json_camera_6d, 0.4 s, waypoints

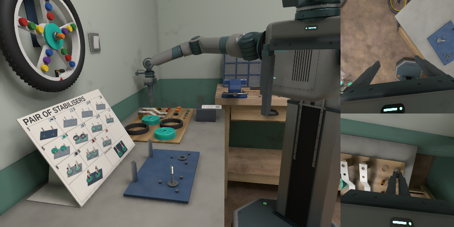R -130 -87 1576, 5 95 30, 23 -30 93, 8. L 249 2 422, 4 96 29, -72 -17 68, 128. Base. Camera 442, -4 -95 -29
{"right": {"position": [-0.130, -0.087, 1.576], "rotation": [-0.972, -0.024, 0.232, 0.229, -0.298, 0.927], "gripper": 0.008}, "left": {"position": [0.249, 0.002, 0.422], "rotation": [-0.695, 0.238, -0.678, -0.717, -0.172, 0.675], "gripper": 0.128}, "base": [0.000, 0.000, 0.000]}

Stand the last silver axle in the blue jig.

{"right": {"position": [-0.124, -0.143, 1.515], "rotation": [-0.972, -0.026, 0.232, 0.230, -0.298, 0.926], "gripper": 0.000}, "left": {"position": [0.249, 0.002, 0.422], "rotation": [-0.695, 0.238, -0.678, -0.717, -0.172, 0.675], "gripper": 0.128}, "base": [0.000, 0.000, 0.000]}
